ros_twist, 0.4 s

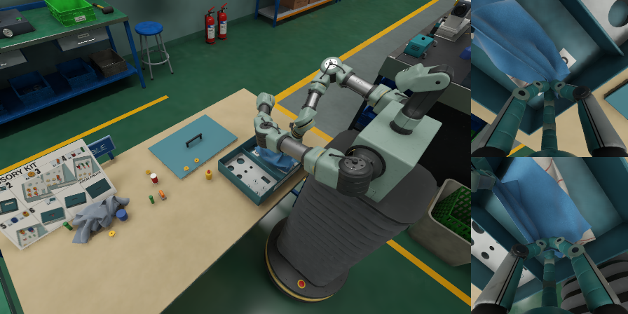R 396 -30 107, 19 3 -98, -94 -28 -19, 0, tips 0 -7 148, 6 2 149, -8 4 149. L 543 -27 96, -14 0 -99, 33 94 -5, 0, tips 0 10 148, 6 -5 148, -5 -3 148. Base. Camera 18 794 1062, 42 -48 -77, -70 -71 5

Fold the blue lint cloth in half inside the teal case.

right_twist: {linear: {x: -0.001, y: -0.059, z: -0.038}, angular: {x: 0.10, y: 0.04, z: -0.10}}
right_gripper: {position: 0.009}
right_thumb: {thumb_x: 0.000, thumb_y: 0.000, thumb_z: 0.000}
right_index: {index_x: 0.000, index_y: 0.000, index_z: 0.000}
right_middle: {middle_x: 0.000, middle_y: 0.000, middle_z: 0.000}
left_twist: {linear: {x: -0.002, y: -0.057, z: -0.050}, angular: {x: 0.02, y: -0.07, z: -0.05}}
left_gripper: {position: 0.005}
left_thumb: {thumb_x: 0.000, thumb_y: 0.000, thumb_z: 0.000}
left_index: {index_x: 0.000, index_y: 0.000, index_z: 0.000}
left_middle: {middle_x: 0.000, middle_y: 0.000, middle_z: 0.000}
cmd_vel: {linear: {x: 0.000, y: 0.000}, angular: {z: 0.000}}
